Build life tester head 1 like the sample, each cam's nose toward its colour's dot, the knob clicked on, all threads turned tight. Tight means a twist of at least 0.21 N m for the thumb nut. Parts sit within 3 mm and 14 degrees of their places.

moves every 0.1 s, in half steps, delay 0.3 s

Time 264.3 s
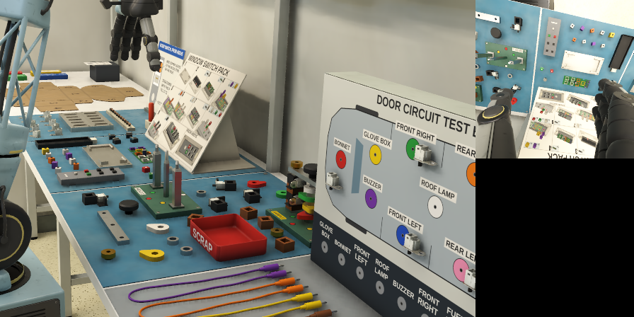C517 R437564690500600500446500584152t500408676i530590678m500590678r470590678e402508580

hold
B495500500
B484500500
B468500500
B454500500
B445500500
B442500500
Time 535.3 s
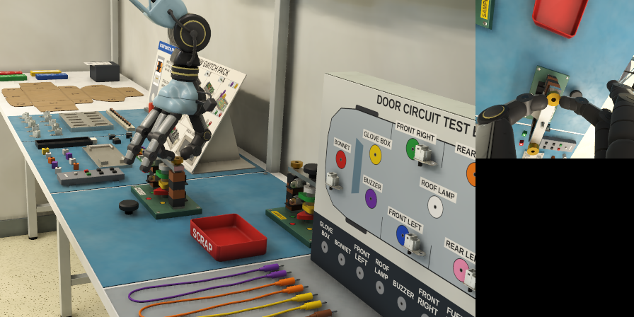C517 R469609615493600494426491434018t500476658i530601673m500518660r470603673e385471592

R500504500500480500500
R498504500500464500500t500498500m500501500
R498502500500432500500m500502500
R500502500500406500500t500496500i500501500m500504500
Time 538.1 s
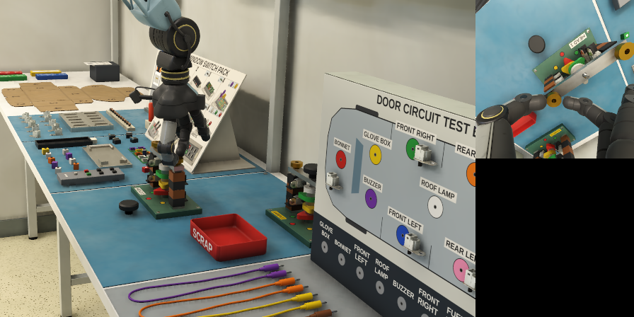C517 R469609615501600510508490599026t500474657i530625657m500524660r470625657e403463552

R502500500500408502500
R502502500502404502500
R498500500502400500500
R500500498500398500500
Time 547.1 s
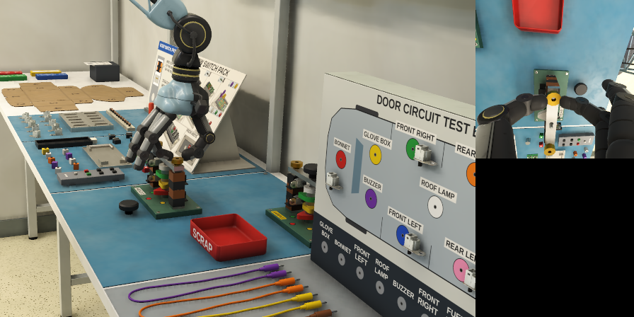C517 R469609615491600496411490456019t500475658i530595676m500518661r470595676e383473595

Rt500493501i500507497m500509500r500507497
Rt500489501i500518490m500510500r500516491
Rt500489502i500520488m500511500r500517490
Rt500489505i500518488m500511503r500516490
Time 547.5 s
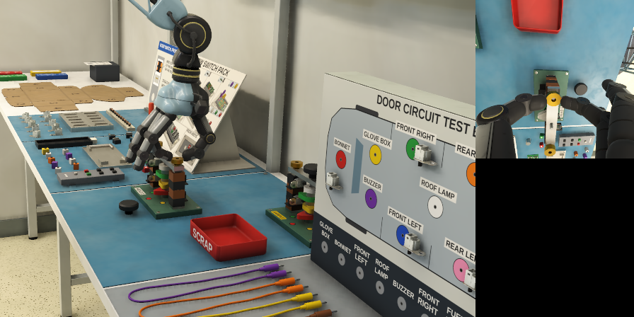C517 R469609615491600496410490457026t500473658i530596675m500522661r470596676e383474596

Rt500490510i500513490m500511508r500514490
Rt500490512i500510493m500509510r500511492
Rt500494508m500507509r500508493
Rt500496504i500504497r500505496
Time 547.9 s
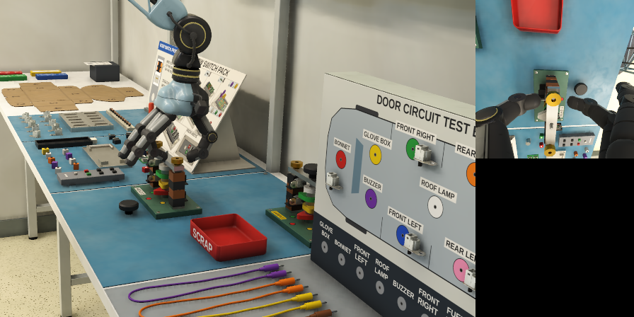C517 R469609615491600496410490457052t500460663i530618662m500536664r470616664e383473596

Rt500501500m500501502
Rt500498500
Rt500501499
Rt500503498
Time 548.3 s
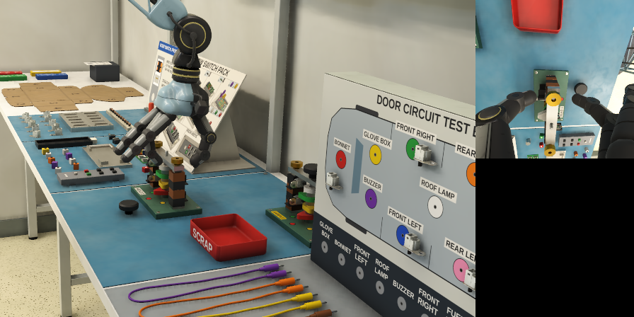C517 R469609615491600496410490457066t500454672i530625657m500543672r470625657e383473596

Rt500502498
Re495506512
hold
R500498500
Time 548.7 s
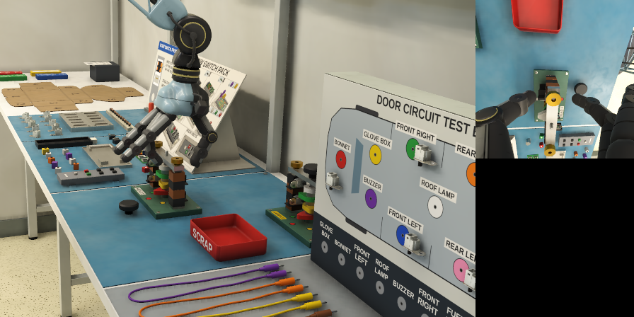C517 R469609615491600496410490457064t500455670i530625657m500542672r470624657e383473596

R500490498
R498480498
R484476499500492500500
R466476494502480498500
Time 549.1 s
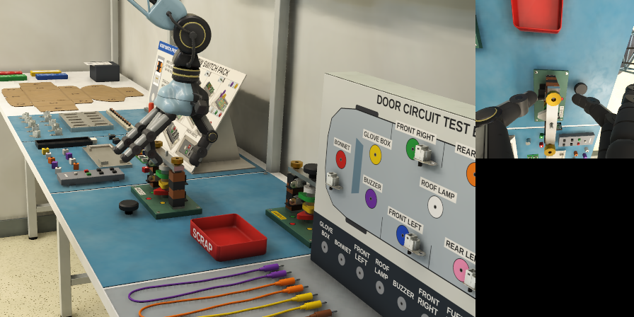C517 R469608615491600496410490457064t500455670i530625657m500542672r470624657e382474598

R431492487504462494500
R401518483508446492500
R395554483508444492500
R411582482506452494500
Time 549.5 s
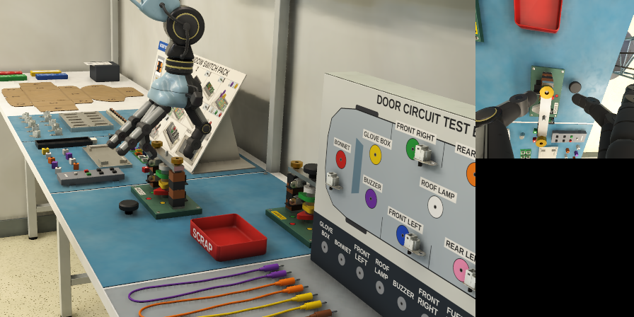C517 R462605613494600496417493444064t500455670i530625657m500542672r470624657e376468591

R443588489504468496500
R472574495502484498500
R492550498
R498534498
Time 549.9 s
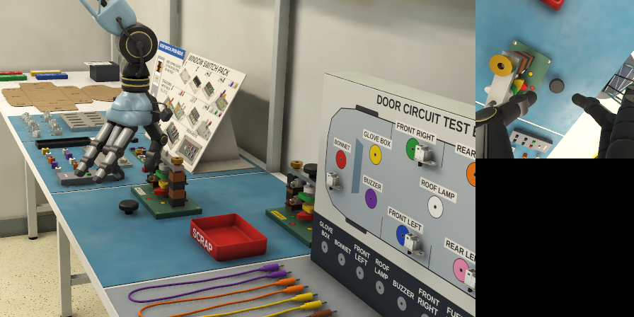C517 R445617611499600500440499420064t500455670i530625657m500542672r470624657e371463583

R500516500
hold
R500500500
hold
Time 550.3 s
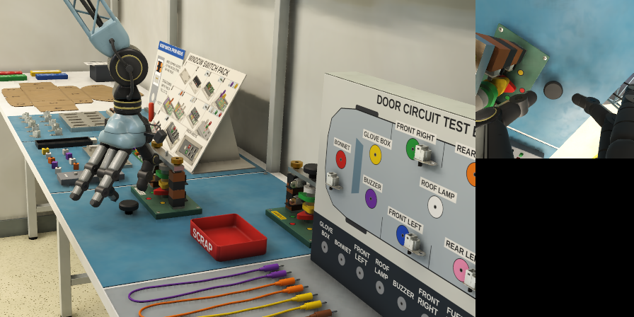C517 R443627610500600500443500418064t500455670i530625657m500542672r470624657e375466588

hold
hold
R502508502t500503496m500498496
R502516502t500506492m500495492
R502526502
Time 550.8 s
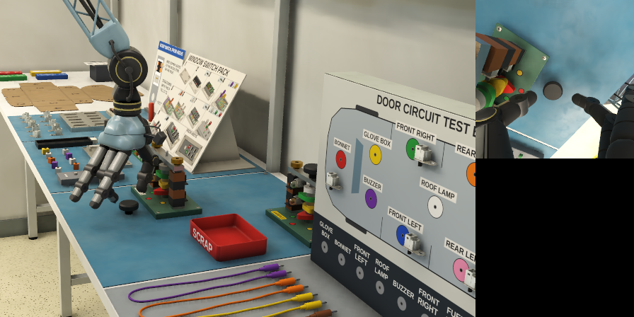C517 R442627610500600500443500418064t500455670i530625657m500542672r470624657e375466588

R500528500m500496493
R500526500t500501497m500496494
R500520500t500501498m500496496
R500514500t500501498m500496498
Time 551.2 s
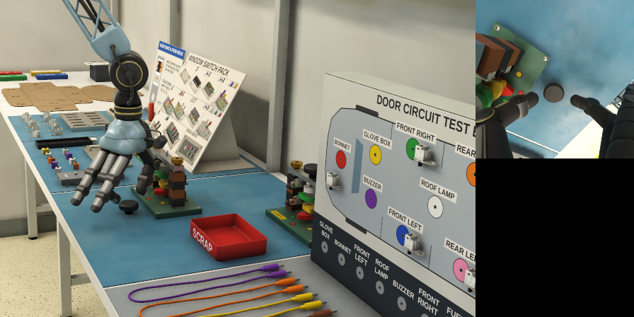C517 R443631610500600500443500418053t500461663i530625657m500537665r470624657e378469591

R500510500t500502498m500496500
R500506500t500503499m500495500
Rt500504500m500495500
Rm500494500
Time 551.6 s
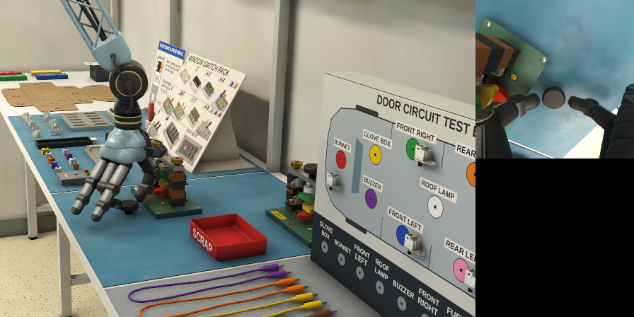C517 R443635611500600500443500418047t500463659i530625657m500533660r470624657e380470593

Rt500503500m500495500
Rt500504500m500494500
Rt500505498i500499501m500495497
Ri500498502r500498502
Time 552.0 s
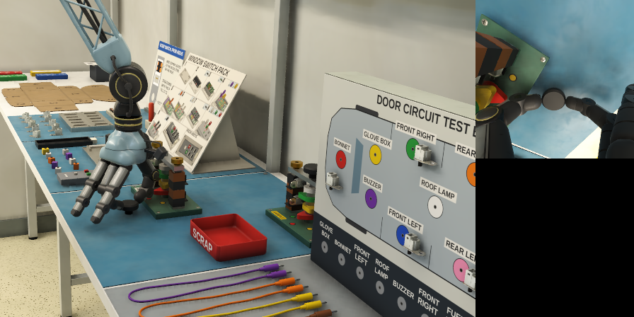C517 R443636611500600500443500418038t500466658i530625657m500527661r470624657e380471593

Rt500506498i500497503m500494497r500497503
Rt500505499i500497503
Ri500497503m500494498r500497502
R500500500t500506498i500497502m500493497r500497502
R500490500i500497502m500492497r500497502
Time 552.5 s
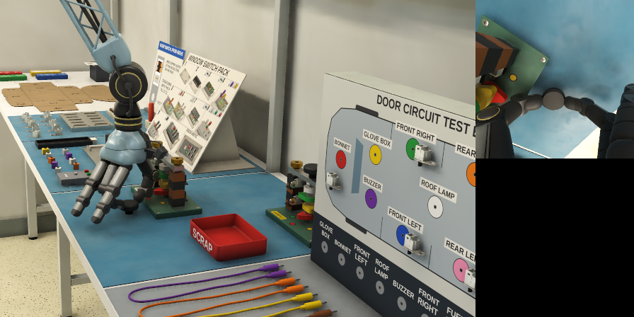C517 R443635611500600500443500418035t500468658i530623659m500526660r470623659e380470593

R500476500i500498502m500491497r500494505
R500452500t500507497i500494504m500490496r500493505
R502432504500498500500
R517412525500490500500t500508497i500496503m500489496
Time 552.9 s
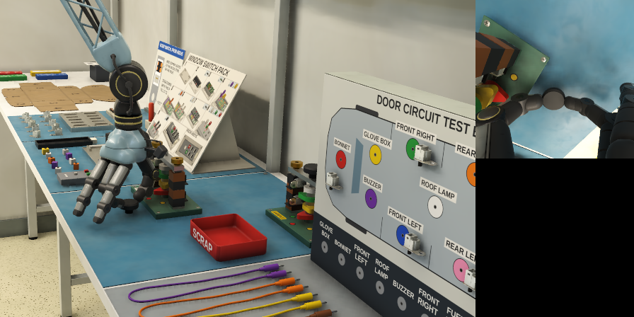C517 R443633611500600500443500418035t500468658i530619662m500526660r470618662e379469592

R534402550500482500500i500496503m500488495r500497502
R549406570500476502500t500509497i500496503m500487495r500497502
R554418578500474502500t500510496m500486494r500496502
R547440568500478500500i500497502m500485494r500497502
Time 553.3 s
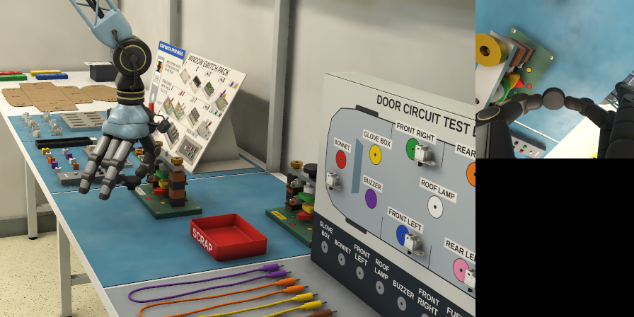C517 R446616616500600501448501414035t500468658i530613666m500526660r470612667e372464585

R535460552500482500500i500497502m500484493r500497502
R524478535502488500500t500511495i500497502r500498502
R517488521502492500500i500497502m500483492r500497502
R506496510
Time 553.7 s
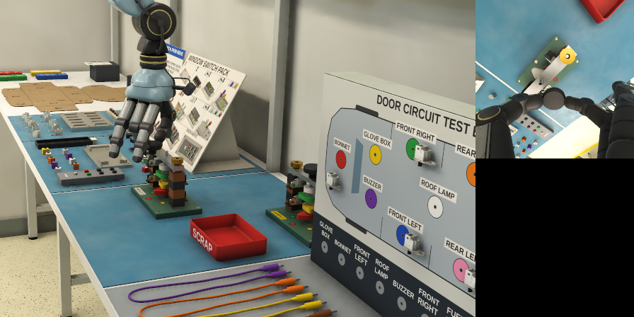C517 R455603629500600500462500407035t500468659i530609669m500526661r470608669e373465587

R502498504t500512494i500498501m500481491r500497502
hold
Rt500513494i500497501m500480490r500497502
Rt500514494i500497502m500479490
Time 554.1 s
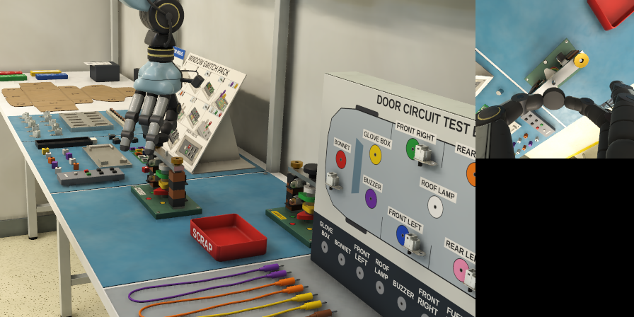C517 R457601632500600501466500406035t500468659i530606671m500526660r470605671e374466588

Rt500514493i500496502m500478489
Rt500515493i500496502r500498501
Rm500477489
Rt500516492i500496502m500476488r500498501
R508500498r500497501
R516502493498500498500t500517492i500496502m500475487
R522502493r500496501
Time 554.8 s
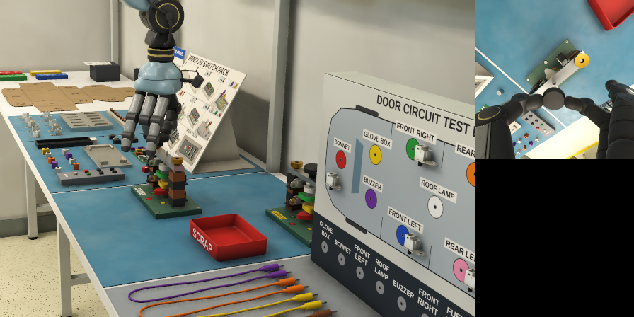C517 R458601632500600501466501406035t500468659i530600674m500526661r470602673e374466588

R518504493i500497501r500496502
R512510495498500500500
R504518498
R500520502
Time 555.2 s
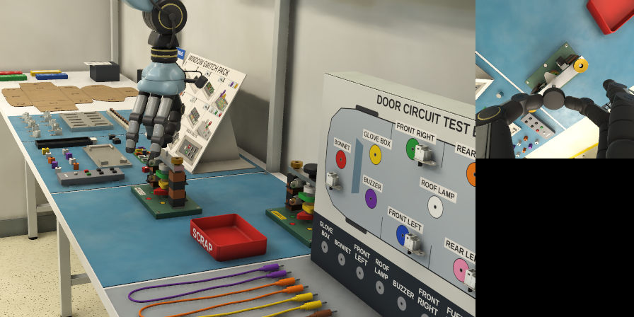C517 R461601631500600500466500406034t500468659i530596676m500526661r470597675e375467589

R500518500
R500514498
R500514500
R500512500
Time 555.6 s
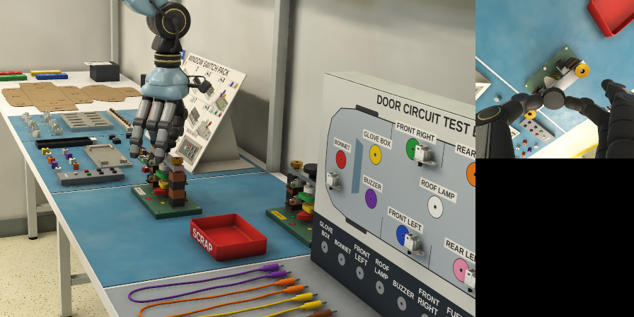C517 R462605631500600499466499406034t500468659i530595676m500526661r470595676e377468591

R500516500
R500520500
R500524500
hold
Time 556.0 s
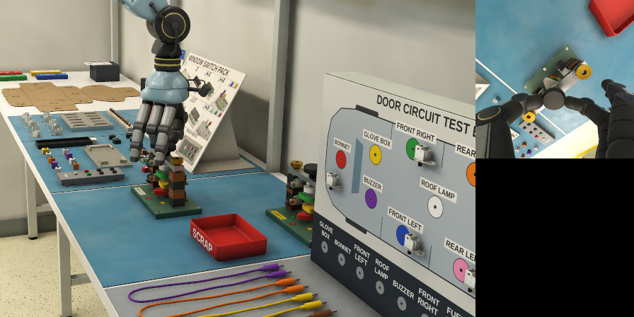C517 R462606631500600499466499406035t500469658i530595676m500527660r470595676e377469592

hold
R500514498
R500506498
R500500498
R500496498
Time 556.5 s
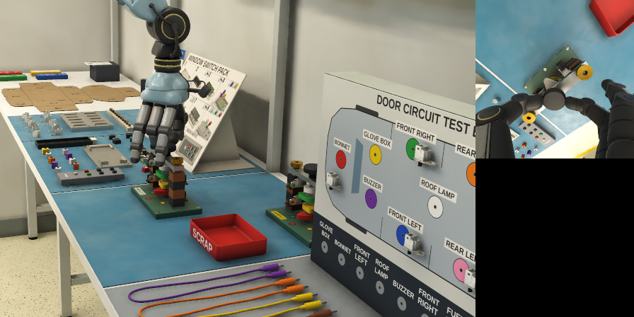C517 R462607631501600499466500406035t500469658i530595676m500527659r470595676e377469592

R500494498
R500492500
hold
hold
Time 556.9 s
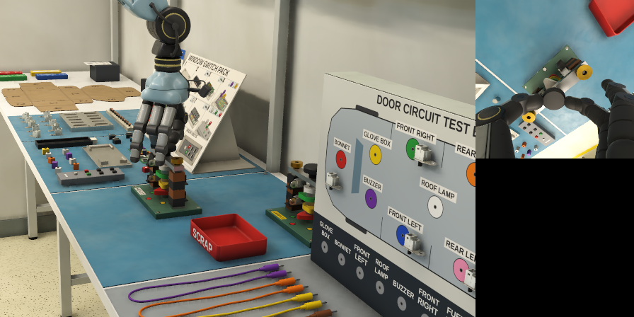C517 R462606631500600499466499406034t500468659i530595676m500526661r470595676e377469591

Rt500513494m500480490
Rt500504498m500493497
Rt500499500m500501500
hold
Rt500498500
Ri500502499m500502500r500502499
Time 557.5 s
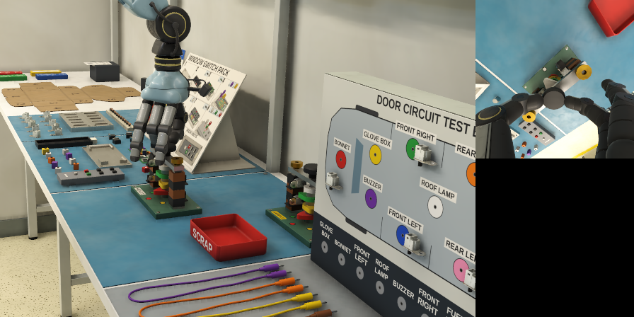C517 R462606631500600499466499406034t500469659i530595676m500526662r470595676e377469591

Rt500496499i500515492m500505499r500515492
Rt500494501i500517491m500508499r500517491
Rt500491506i500517490m500510504r500516490
Rt500491510i500515489m500511510r500514490
Rt500492510i500513490m500508510r500512491
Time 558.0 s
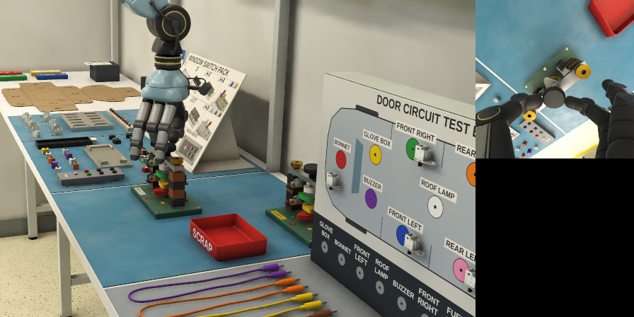C517 R462605631500600499466499406040t500466659i530602673m500529661r470602673e377468591

Ri500510492m500505507r500511491
hold
Rt500497502i500503498
Rt500500499r500504496
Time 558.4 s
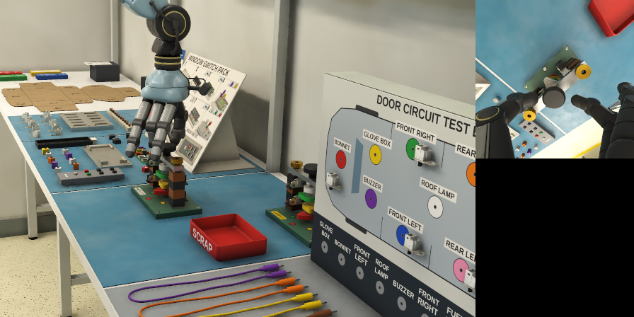C517 R462605631500600499466499406062t500456668i530620660m500542670r470620661e377468591

Rt500501498i500501499
Rt500503498r500505496
Rt500502499
Ri500504496r500504496
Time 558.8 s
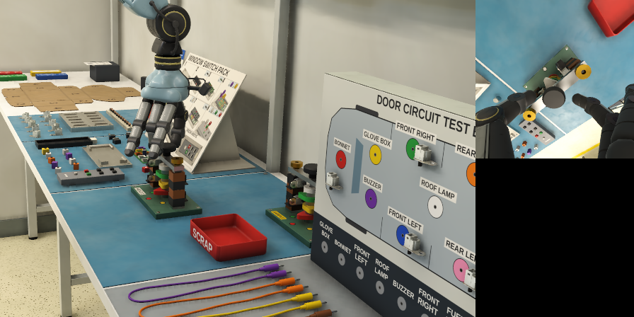C517 R462605631500600499466499406066t500453671i530625657m500543672r470620661e377468591

Ri500505496r500501499
R500496498
R500490498
R498482498i500501499
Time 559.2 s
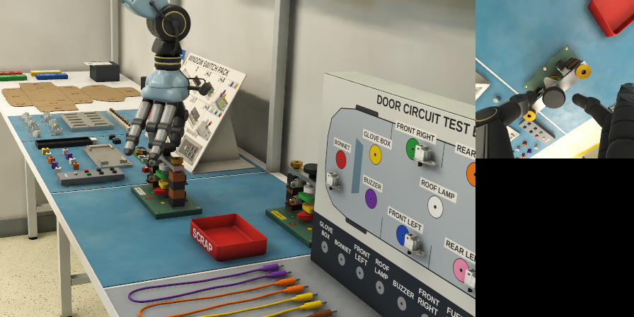C517 R462605631500600499466499406064t500455670i530621660m500543672r470624657e377468591

R496472496
R488464491
R467456472
R446450451
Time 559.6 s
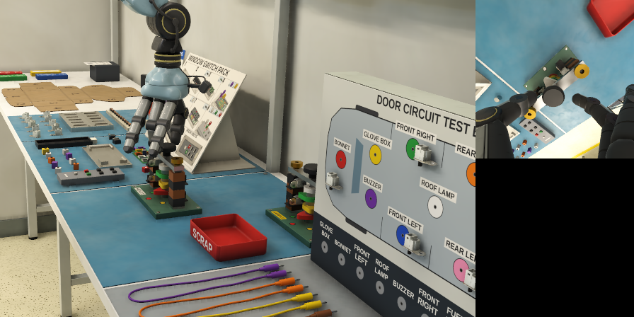C517 R462603631500600499466499406064t500455670i530625657m500543672r470625657e376467589

R431446437502500500500
R427446433
R429450435
R433454441
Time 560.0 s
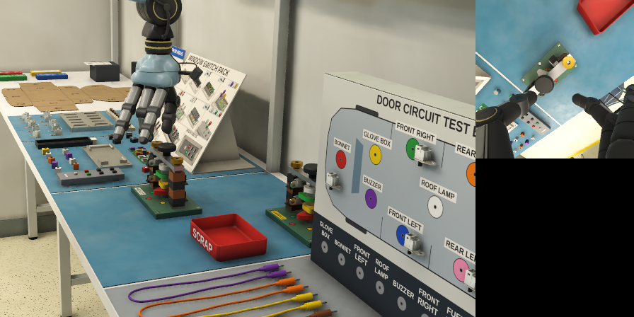C517 R454593623501600500466500406064t500455670i530625657m500543672r470625657e367459575

R446464453
R460472464
R473482475
R481488485
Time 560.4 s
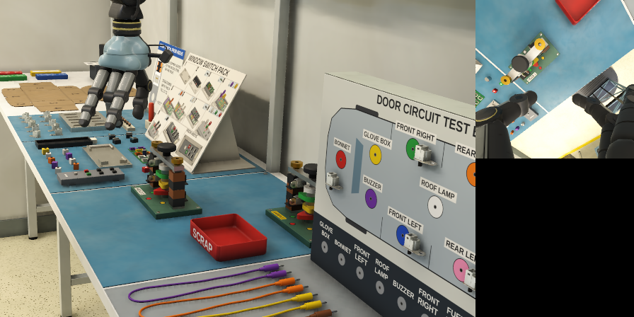C517 R441584612501600501466501406064t500455670i530625657m500543672r470625657e360452556

R492494492500500502500
hold
hold
hold
